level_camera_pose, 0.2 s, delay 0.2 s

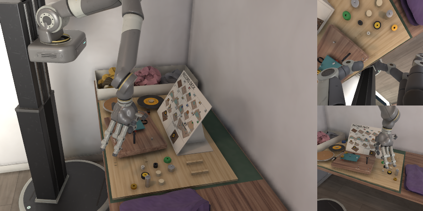R -115 774 1065, 0 100 9, -49 8 -87, 32, tips 0 -29 157, 30 122 159, 0 26 161, -30 125 157. Base. Camera 959, 2 50 87, 100 -3 0
R471693516500600509451508413032t500500500i500500500m500500500r500500500 B500500500

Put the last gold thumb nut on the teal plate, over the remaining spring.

R475698502503600503408504461032t500501500i500503497
